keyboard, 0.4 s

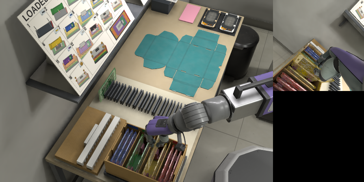R 61 991 576, 1 100 0, -94 1 35, 4, tips 15 38 122, 24 57 121, 7 56 123, -8 28 65, -16 31 57. Base. Camera 1205, 0 77 63, 100 0 0

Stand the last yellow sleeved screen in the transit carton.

> d1 f42 w1 e2 x4 thumb 1 -1 1 middle 0 -1 0 ring 0 1 -1
